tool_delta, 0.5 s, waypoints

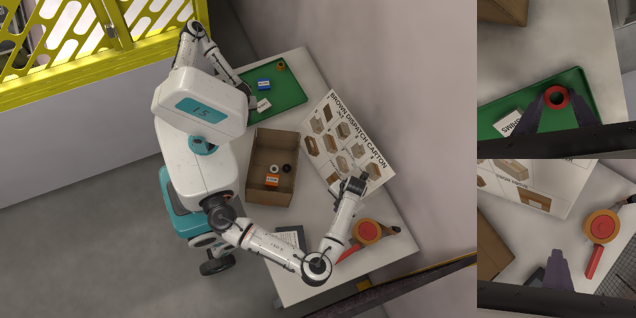R 359 1496 415, 0 100 0, 64 0 -77, 0. L -5 1643 883, -1 100 7, -98 0 -17, 53. Base. Camera 1664, -1 92 38, 100 1 0

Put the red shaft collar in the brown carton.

L509497416499499488490
